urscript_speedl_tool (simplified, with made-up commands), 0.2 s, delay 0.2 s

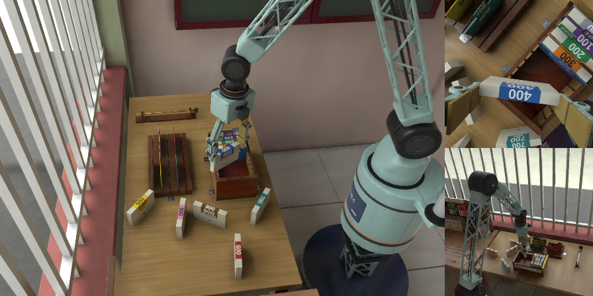R 41 955 992, -5 100 -5, 74 6 67, 120. Base. Camera 1156, 2 69 72, 100 -2 0

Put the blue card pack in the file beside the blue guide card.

speedl(in_tool([0.096, 0.093, 0.005, 0.03, 0.08, 1.11]), a=5)
rq_move(84)
set_base([0.000, 0.000, 0.00])
